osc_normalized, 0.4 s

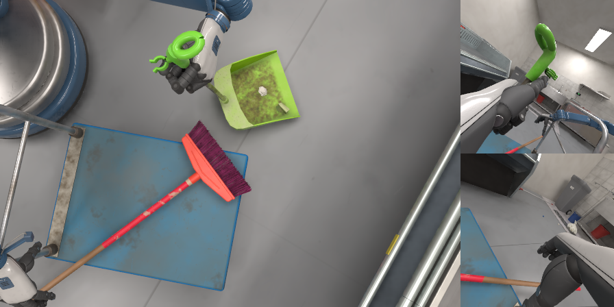R 824 124 411, 0 0 -100, 100 0 0, 136, tips 21 -15 175, 30 148 177, 6 149 178, -18 150 173, -40 147 146. L 401 642 711, 12 -97 -20, -95 -6 -31, 0, tips 98 -128 118, 33 -92 105, 7 -65 81, -17 -60 71, -39 -60 94. Camera 697 758 1619, -7 2 -100, 25 97 0

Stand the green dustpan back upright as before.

[0.000, 0.000, 0.000, 0.000, 0.000, 0.000, -1.00, 0.000, 0.000, 0.000, 0.000, 0.000, 0.000, 0.000, 0.000, 0.000, 0.000, 0.000, 0.000, 0.000, 0.000, 0.000, -0.088, 0.057, 0.004, -0.024, -0.032, 0.000, 1.00, 0.000, 0.000, 0.000, 0.000, 0.000, 0.000, 0.000, 0.003, -0.006, 0.000, 0.000, 0.000, 0.000, 0.000, 0.000]
